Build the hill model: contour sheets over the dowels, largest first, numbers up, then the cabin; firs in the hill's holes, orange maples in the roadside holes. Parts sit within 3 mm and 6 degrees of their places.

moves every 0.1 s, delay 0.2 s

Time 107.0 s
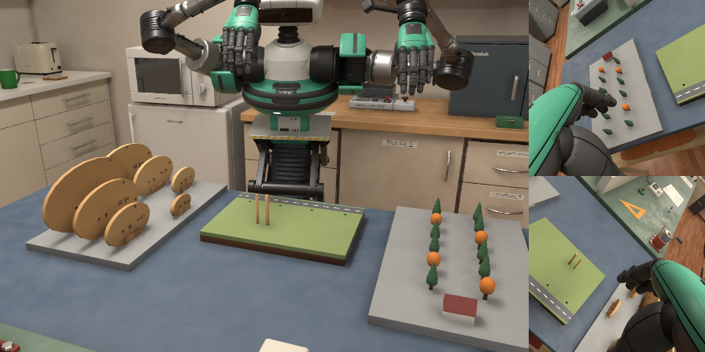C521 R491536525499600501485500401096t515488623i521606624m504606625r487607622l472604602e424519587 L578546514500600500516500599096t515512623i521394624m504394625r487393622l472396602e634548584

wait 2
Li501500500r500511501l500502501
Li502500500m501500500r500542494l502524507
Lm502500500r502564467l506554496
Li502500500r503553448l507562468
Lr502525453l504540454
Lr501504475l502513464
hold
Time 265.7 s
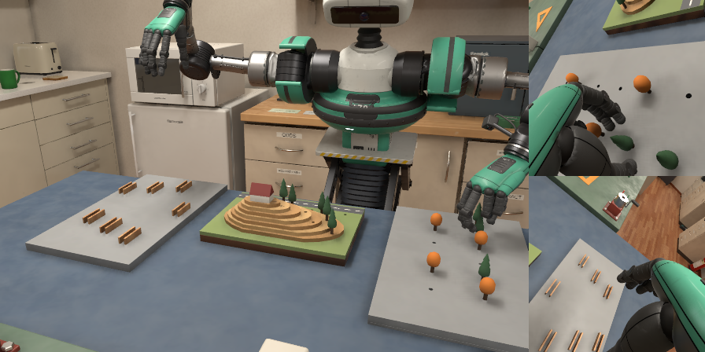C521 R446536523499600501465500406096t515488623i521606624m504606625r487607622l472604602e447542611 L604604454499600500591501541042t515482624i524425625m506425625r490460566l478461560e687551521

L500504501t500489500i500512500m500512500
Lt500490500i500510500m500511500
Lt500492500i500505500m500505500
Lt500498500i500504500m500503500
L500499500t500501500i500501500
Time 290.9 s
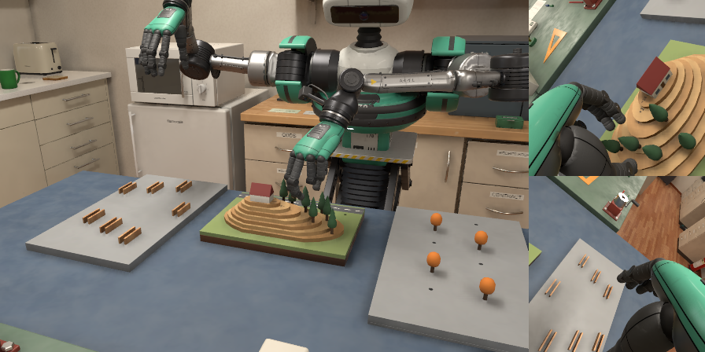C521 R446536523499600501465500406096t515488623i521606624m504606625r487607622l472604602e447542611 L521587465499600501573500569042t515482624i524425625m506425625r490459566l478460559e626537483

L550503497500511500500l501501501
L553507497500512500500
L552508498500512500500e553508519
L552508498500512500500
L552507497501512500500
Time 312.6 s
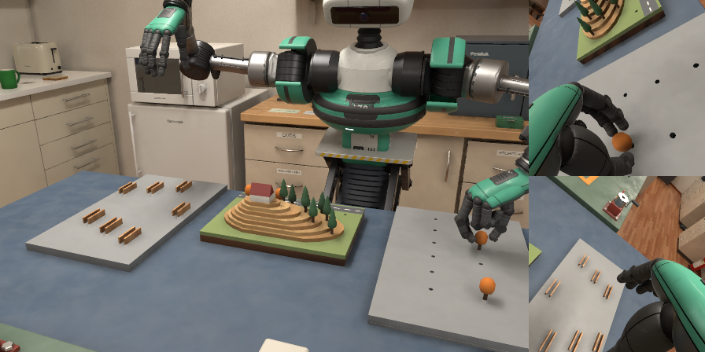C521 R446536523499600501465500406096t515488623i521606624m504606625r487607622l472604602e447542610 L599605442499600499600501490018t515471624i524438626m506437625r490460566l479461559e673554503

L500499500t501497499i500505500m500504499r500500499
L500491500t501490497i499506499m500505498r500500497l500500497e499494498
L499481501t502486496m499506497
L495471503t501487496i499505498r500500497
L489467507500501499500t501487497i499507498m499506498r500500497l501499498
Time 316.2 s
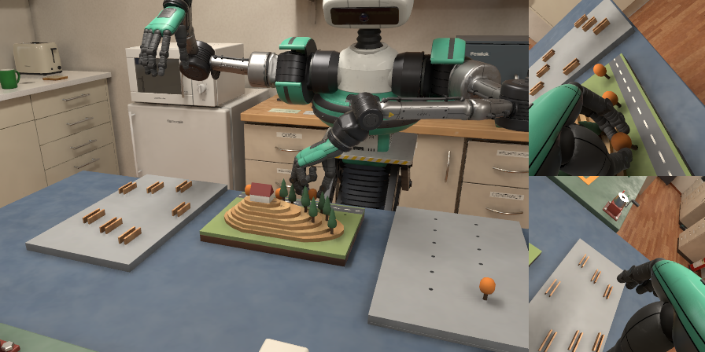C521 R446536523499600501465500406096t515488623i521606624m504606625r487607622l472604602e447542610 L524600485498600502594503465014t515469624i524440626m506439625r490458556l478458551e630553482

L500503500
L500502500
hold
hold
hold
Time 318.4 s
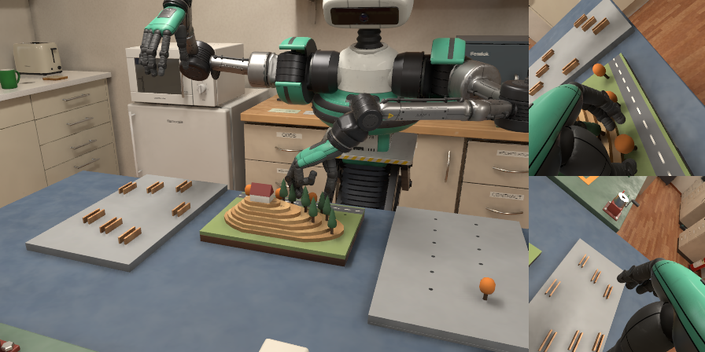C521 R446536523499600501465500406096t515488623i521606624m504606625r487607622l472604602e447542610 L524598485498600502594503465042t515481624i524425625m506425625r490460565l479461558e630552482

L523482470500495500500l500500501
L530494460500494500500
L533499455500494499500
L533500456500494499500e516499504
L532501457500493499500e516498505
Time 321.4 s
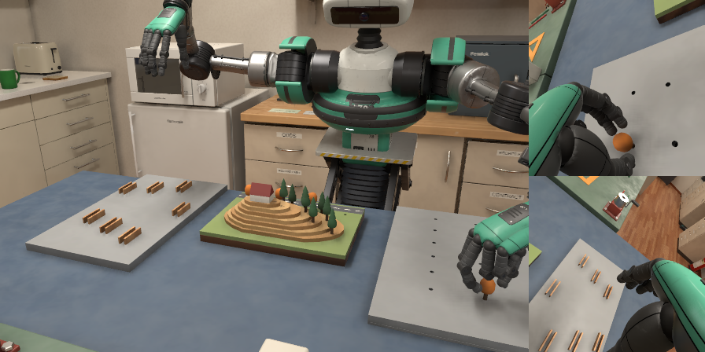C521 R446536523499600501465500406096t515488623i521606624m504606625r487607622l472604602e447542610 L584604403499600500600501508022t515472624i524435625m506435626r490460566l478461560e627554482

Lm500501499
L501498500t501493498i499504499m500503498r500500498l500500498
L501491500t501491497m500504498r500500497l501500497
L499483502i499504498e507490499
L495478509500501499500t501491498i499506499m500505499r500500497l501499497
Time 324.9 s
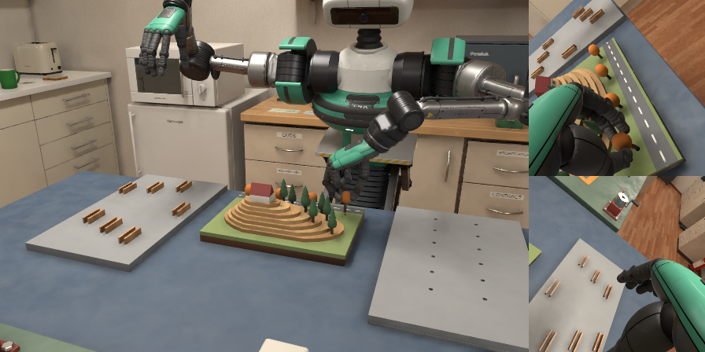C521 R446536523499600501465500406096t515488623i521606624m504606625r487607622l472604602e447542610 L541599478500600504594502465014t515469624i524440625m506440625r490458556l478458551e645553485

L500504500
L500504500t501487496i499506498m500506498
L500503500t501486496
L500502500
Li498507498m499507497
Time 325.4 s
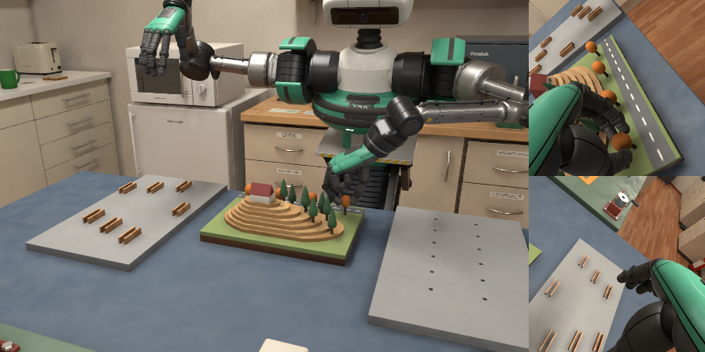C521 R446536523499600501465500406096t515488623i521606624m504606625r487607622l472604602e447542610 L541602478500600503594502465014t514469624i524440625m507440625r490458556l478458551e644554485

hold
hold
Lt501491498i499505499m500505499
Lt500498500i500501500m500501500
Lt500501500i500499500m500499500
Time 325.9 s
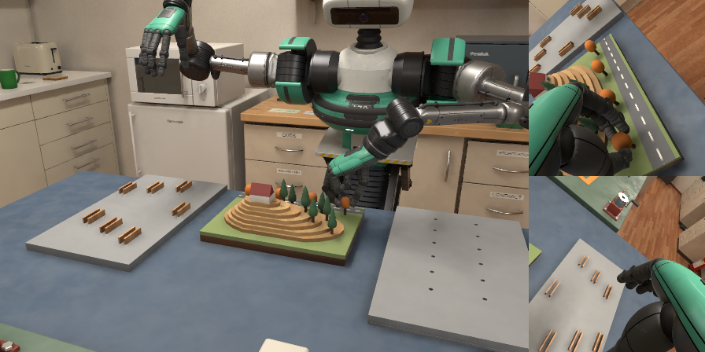C521 R446536523499600501465500406096t515488623i521606624m504606625r487607622l472604602e447542610 L541602478500600504594502465014t514469624i524440625m506440625r490458556l478458551e644555485

Lt500501500i500498500m500498500
Lt500502500i500498500m500498500
Lt500502500i500497500m500497500
Lt500507500i500492500m500492500r500501502l500501501
Lt501511500i500488500m500487499r501503503l501503503
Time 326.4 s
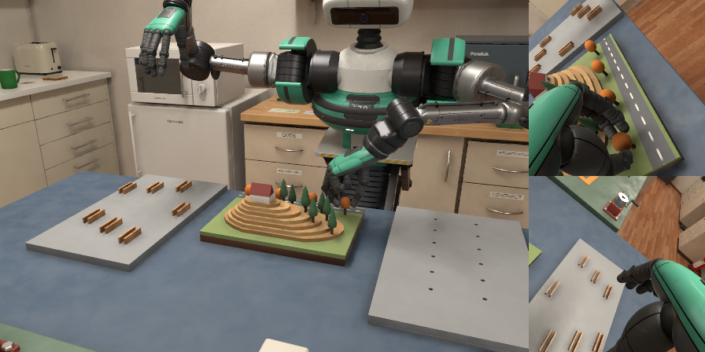C521 R446536523499600501465500406096t515488623i521606624m504606625r487607622l472604602e447542610 L541602478500600503594502465019t514471624i524437626m506437626r490458556l478458551e644555485

Lt501509500m500490499r500502506l500501504
Lr500501504l500501503
Lr500500503l500499504
Lr500500502l501501504
L500498500r500500502l501501504
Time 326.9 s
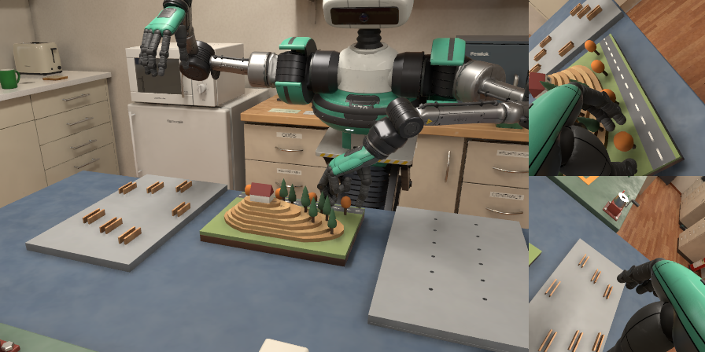C521 R446536523499600501465500406096t515488623i521606624m504606625r487607622l472604602e447542610 L541602478500600503594502465041t515481624i524425626m506425625r490460562l478460555e644555485

L501490500r500500502
L501481500r500500502
L500473500r500500502
L500466499e497484499
L500459495e496481499
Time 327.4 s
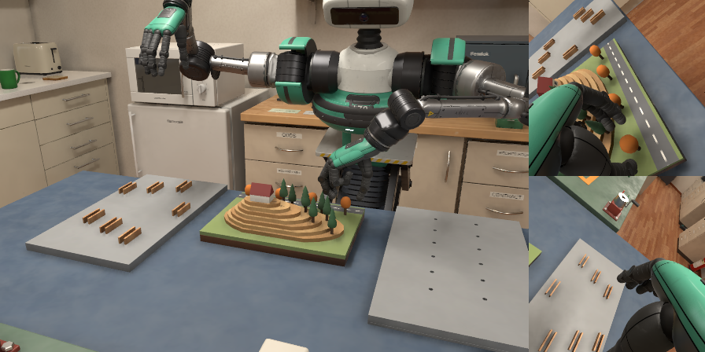C521 R446536523499600501465500406096t515488623i521606624m504606625r487607622l472604602e447542610 L542595478499600503594502465042t515482624i524425626m506425625r490460565l479461559e644552485

L500454488e492482498
L500456479e489485497
L500460472e484486496
L500466470e484487497
L500472474e485488498
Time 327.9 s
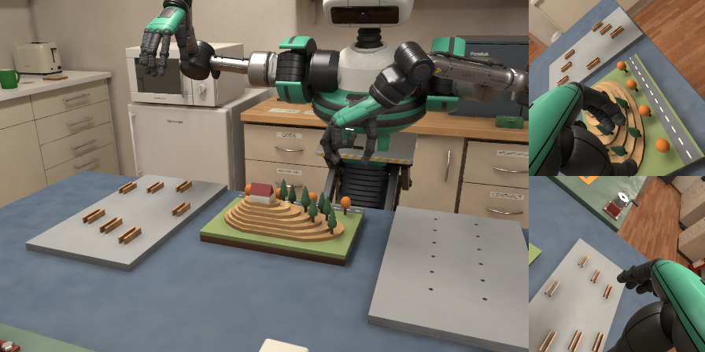C521 R446536523499600501465500406096t515488623i521606624m504606625r487607622l472604602e447542610 L542572469499600504594502465042t515482624i524425626m506425625r490460565l479461559e640543484

L500480481
L500487488
L500494495
L500498499
hold
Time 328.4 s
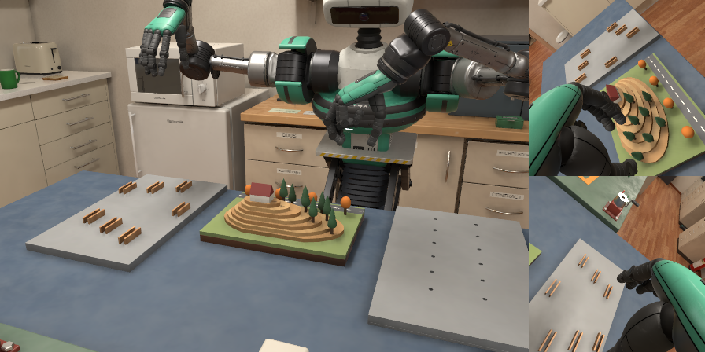C521 R446536523499600501465500406096t515488623i521606624m504606625r487607622l472604602e447542610 L541562460499600504594502465042t515482624i524425626m506425625r490460565l479461559e634539483

hold
hold
hold
hold
hold
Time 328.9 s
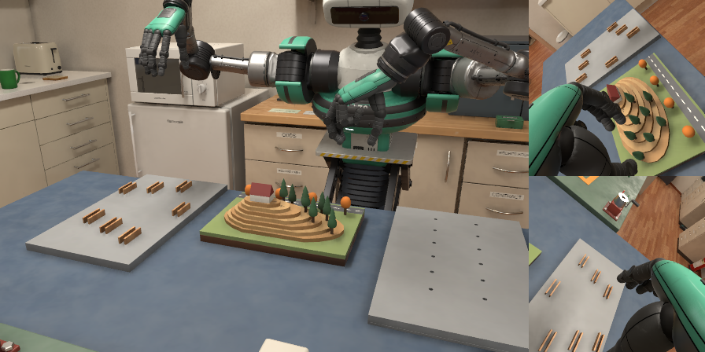C521 R446536523499600501465500406096t515488623i521606624m504606625r487607622l472604602e447542610 L541562460500600503594502465042t515482624i524425626m506425625r490460565l479461559e634539483

hold
hold
hold
hold
hold
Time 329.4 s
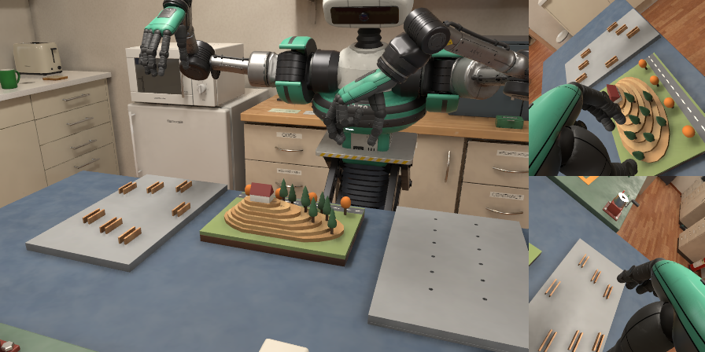C521 R446536523499600501465500406096t515488623i521606624m504606625r487607622l472604602e447542610 L542562460500600503594502465042t515482624i524425626m506425625r490460565l479461559e634539483

done
